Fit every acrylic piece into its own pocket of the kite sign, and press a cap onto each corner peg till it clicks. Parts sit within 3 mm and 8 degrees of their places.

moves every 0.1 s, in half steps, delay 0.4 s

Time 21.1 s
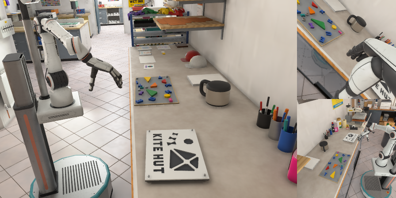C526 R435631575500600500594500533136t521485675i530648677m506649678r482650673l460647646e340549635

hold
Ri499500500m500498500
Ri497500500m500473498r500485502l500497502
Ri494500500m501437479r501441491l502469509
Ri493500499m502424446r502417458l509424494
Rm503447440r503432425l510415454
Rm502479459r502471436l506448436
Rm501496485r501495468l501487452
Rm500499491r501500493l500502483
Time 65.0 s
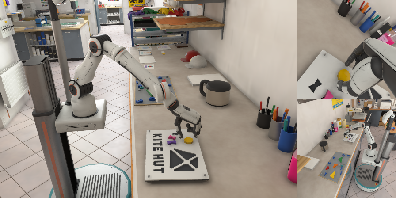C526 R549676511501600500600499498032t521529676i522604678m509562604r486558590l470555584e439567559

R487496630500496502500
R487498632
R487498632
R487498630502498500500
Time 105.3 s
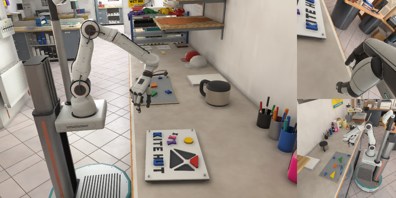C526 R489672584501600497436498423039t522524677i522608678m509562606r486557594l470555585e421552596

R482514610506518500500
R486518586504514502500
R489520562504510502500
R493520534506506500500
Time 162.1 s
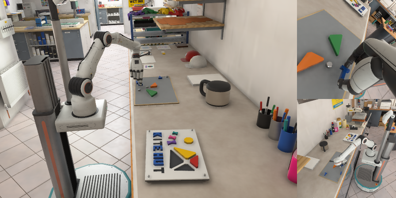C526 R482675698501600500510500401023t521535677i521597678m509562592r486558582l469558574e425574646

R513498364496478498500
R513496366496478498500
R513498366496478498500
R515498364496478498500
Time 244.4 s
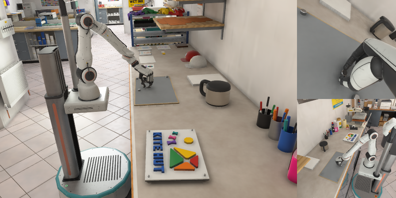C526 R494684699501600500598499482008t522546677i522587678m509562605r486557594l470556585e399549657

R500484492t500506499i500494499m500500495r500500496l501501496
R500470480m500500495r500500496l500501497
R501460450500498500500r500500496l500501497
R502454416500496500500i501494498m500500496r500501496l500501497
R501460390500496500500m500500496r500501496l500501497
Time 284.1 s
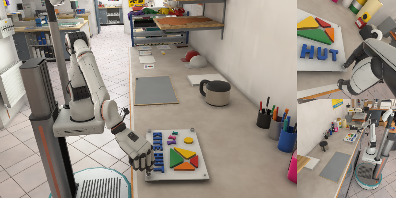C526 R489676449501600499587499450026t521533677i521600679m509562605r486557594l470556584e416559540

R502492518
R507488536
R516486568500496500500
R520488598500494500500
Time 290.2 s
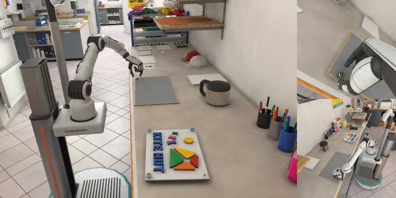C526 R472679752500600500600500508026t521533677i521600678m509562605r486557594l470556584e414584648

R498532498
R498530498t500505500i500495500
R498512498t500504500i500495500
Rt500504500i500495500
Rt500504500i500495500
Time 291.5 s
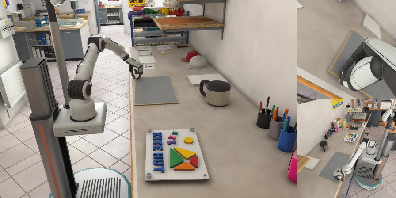C526 R471684751500600500600500508008t521545677i522587678m509562605r486557594l470556584e414585648

R500496496m500500495r500500496l501501496
R502484490m500500495r500500496l501501497
R505468478r499500496l500501497
R513454448500502500500m500500496r499501496l500501497
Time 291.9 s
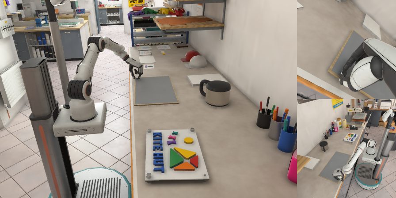C526 R471684751500600500600500508006t522546676i522585678m509562604r486557592l470556583e414585648

R522452415
R529462389500504500500m500501497r500502498l500501498
R535474375
R533486373498504500500
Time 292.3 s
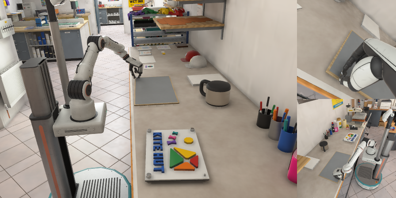C526 R472681749501600500600499508006t521546676i522585678m509562597r486557587l470557578e414582646

R535494369498506500500m500500499r500501499
R535498371498506500500
R535500371496506500500
R535498371
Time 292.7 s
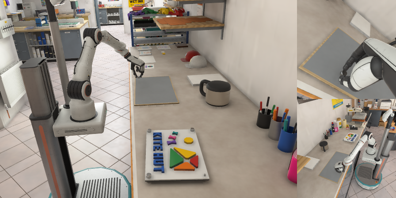C526 R478673728501600501600499506006t521546676i522585678m509563594r486559584l469558575e414567630

R535498371498504500500
R535498369498506500500
R535498369498506500500
R535498371498504500500
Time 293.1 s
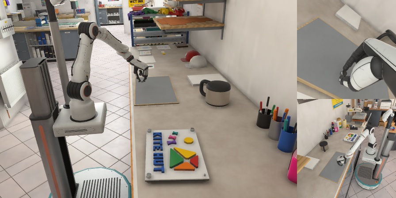C526 R486673700501600501600499502006t521546676i522585678m509563593r486559583l469558575e412557613

R535498367498504500500
R535498371498506498500
R535498371498506498500
R535498369
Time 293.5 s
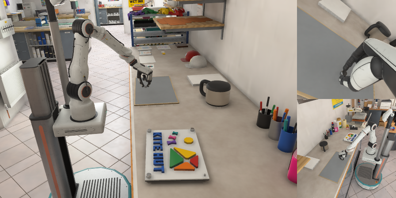C526 R493672672500600501600500499006t521546676i522585678m509563593r486559583l469558575e409551597

R535496367498506498500
R535496369
R537498369496506498500
R537498369496506498500
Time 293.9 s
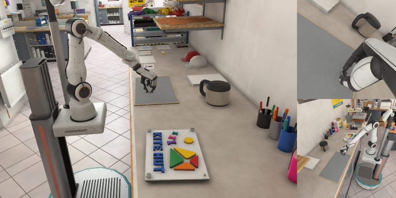C526 R501673644500600501600500496006t521546676i522585678m509563593r486559583l469558575e403549585

R535498369
R535496371498504498500
R535494373498506498500t502507499
R533494381496506500500
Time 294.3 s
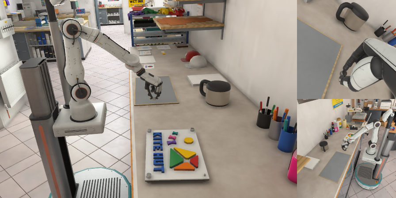C526 R508672616500600501600500494006t521546676i522585678m509563593r486559583l469558575e398548579

R531496389496504500500
R529496391496504498500
R529496391498504498500
R529496387498504498500
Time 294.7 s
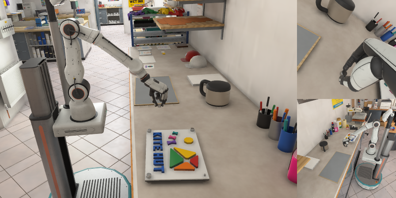C526 R515673593500600502600500491006t521546676i522585678m509563593r486559583l469558575e399548579

R531498379498504500500
R533500371496506500500
R537500367
R535500371498504498500
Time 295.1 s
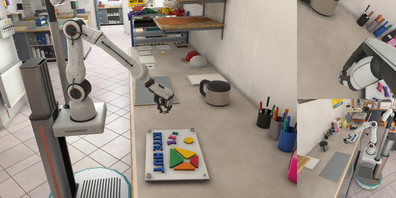C526 R521672570500600501599500488006t522546677i522585678m509563593r486559583l469558575e405549577

R535498369498504498500
R535498371498506498500
R535498373498506498500
R535498371t500506498
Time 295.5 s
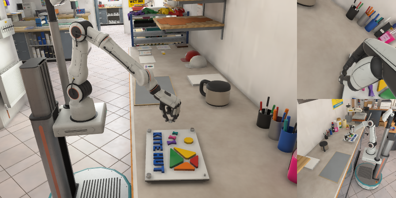C526 R529672540500600501599501485006t522546677i522585678m509563593r486559583l469558575e416551571

R535498373496504498500
R535498373498506498500
R535496373498506498500
R535496375
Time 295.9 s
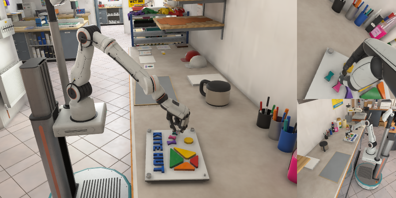C526 R537672512500600501598500482006t522546677i522585678m509563593r486559583l469558575e427556559

R535498375498504498500
R535500377498506498500
R531504387
R530506403496504496500
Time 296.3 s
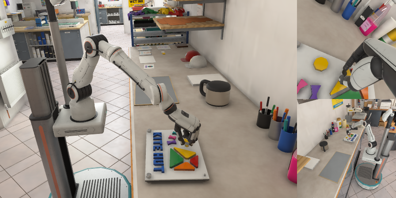C526 R545672484499600501598501479006t522546676i522585678m509563593r486559583l469558575e438566544

R524506425496504496500
R517506446
R511508466
R508508482
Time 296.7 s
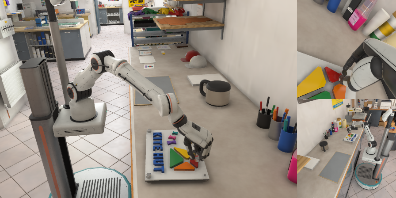C526 R552673457499600502597501476006t522546676i522585678m509563593r486559583l469558575e447584529

R504504496
hold
hold
hold
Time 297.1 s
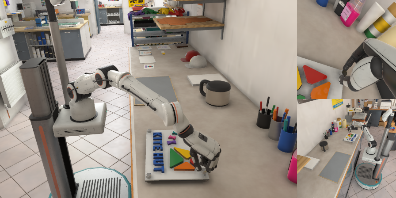C526 R556675443500600501597500475006t522546676i522585678m509563593r486559583l469558575e451598521

hold
hold
hold
R496496506
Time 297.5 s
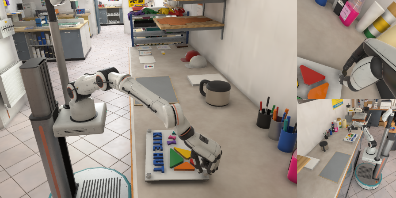C526 R556676442501600500597499474006t522546676i522585678m509563593r486559583l469558575e451599520

hold
hold
hold
R498498502
R500498506
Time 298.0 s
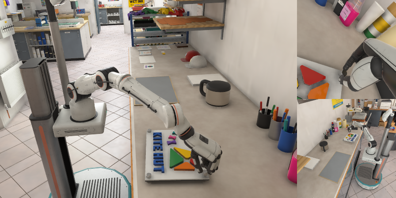C526 R556676443501600500597499474006t522546676i522585678m509563593r486559583l469558575e451599520

R500500508
R500500506
R498502502
R498504502
R498506502
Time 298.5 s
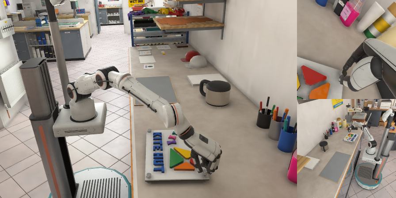C526 R557676444501600500597499474006t522546676i522585678m509563593r486559583l469558575e451598521

R498506502
R498504502
R498504502
R498502502
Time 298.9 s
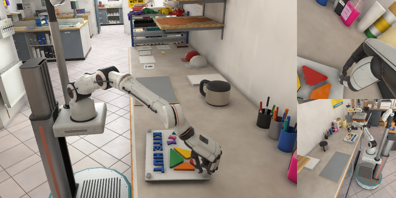C526 R557677444501600500597499474006t522546676i522585678m509563593r486559583l469558575e451598521

Rt499506499
hold
hold
hold
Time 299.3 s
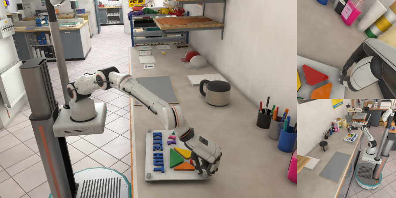C526 R557679444501600500597499474006t522546676i522585678m509563593r486559583l469558575e451599521

Rt500505499i500496499
R498494502t500501500i500499500
Rt500499500i500501500
R496492502t500499500i500501500
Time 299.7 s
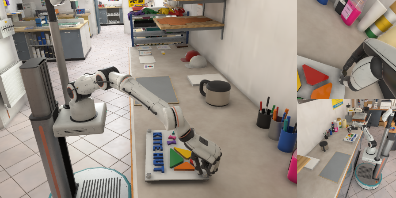C526 R557679444501600500597499474006t521546677i522585678m509563593r486559583l469558575e451599521

R496484502t500498500i500502500
R490476502t500498500i499503500
R472476509t500494500i499507500m500500503r500499502l500499502
R454484515t500490500i499511500m500501505r500499503l501498505
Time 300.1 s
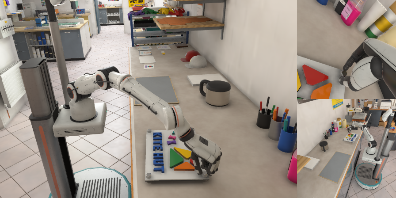C526 R557679444501600500597499474008t520545677i522586678m509563593r486559583l469558575e451599521

R458494515t501492500i500510500m499501506l501498506
R472502509i500506500m499501505r500499503l501499506
R488510504r500500503l501499503
R494514502m500500503r500500503l500500503
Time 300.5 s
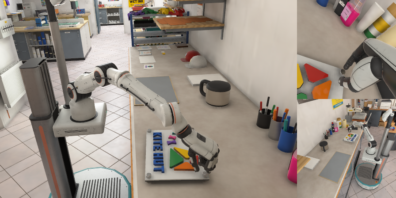C526 R553675445501600500597499474015t520540677i522591678m510563595r486559584l469557576e449594522

R498522502r500500503l500500502
R496530502m500500502r500500503
R496532502i499501500m500499502r500500503
R494528504
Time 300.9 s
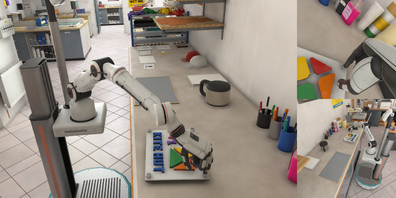C526 R548676446501600500597499474026t521534677i522599678m509564601r486558588l470556582e446588524

R494508504m500499502r500499502
R494490504i499503501
R496486504i499502501
Rm500500501
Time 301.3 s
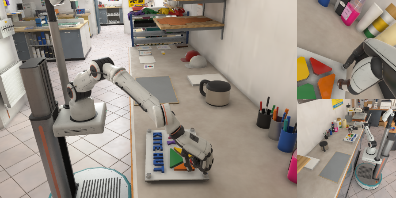C526 R549677446503600499597497475025t521534677i522597677m509563603r486558592l470556584e446588524

Ri500499500
R498496502
R496494502t500498500i500501500
R488484506t500493500i500506500
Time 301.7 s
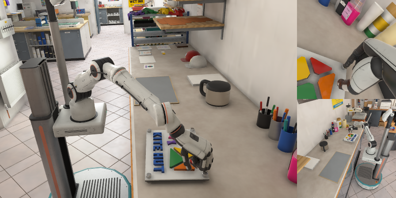C526 R548676446501600500597499474026t521534677i521600678m509562605r486557594l470556584e445588524

R474470513500498500500t500487500i500512500
R449448527500492500500t500484500i500516500
R423430540500486500500t500483500i500517500
R405418548500482500500t500488500
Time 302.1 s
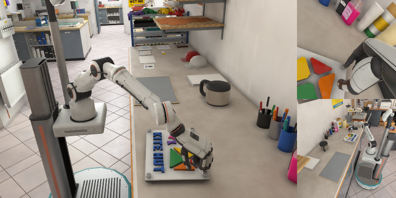C526 R548675447501600500597499475026t521534677i521600678m509562605r486557594l470556584e446588524

R397418553502480502500
R395420555502478504500
R393420555502478504500
R397422553504480504500
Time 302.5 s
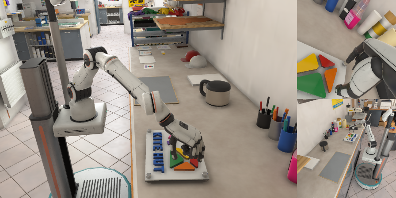C526 R538666452501600499598498480053t521516677i521618678m509562606r486557594l470556584e438576529

R403428550504482504500
R419440542504484504500
R437454534504486506500
R457468523504490506500
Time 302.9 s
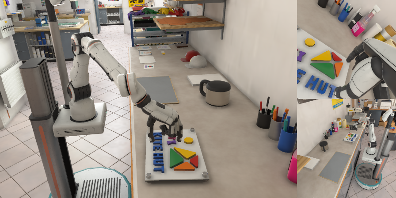C526 R514646464502600498600498496062t521509677i521623678m509562606r486557594l470556584e422560542

R474480515504494504500
R488492506
hold
hold
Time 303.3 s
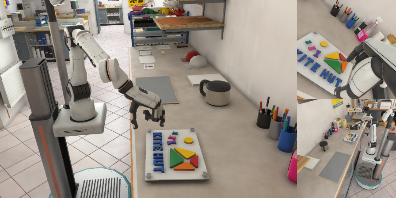C526 R498635472502600498600498507062t521509677i521623678m509562606r486557594l470556584e412554552

hold
R498498502
hold
hold
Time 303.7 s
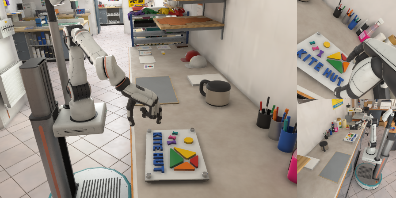C526 R495633473501600500600499509062t521509677i521623678m509562606r486557594l470556584e410553553

hold
hold
hold
hold
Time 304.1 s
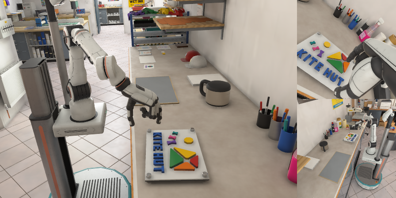C526 R495633473500600500600500509062t521509677i521623678m509562606r486557594l470556584e410553553

hold
hold
hold
hold
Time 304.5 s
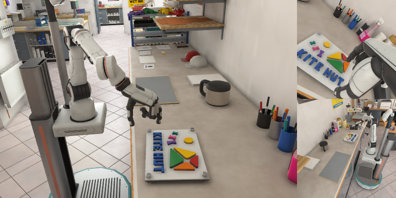C526 R495633473500600500600500509062t521509677i521623678m509562606r486557594l470556584e410553553

done
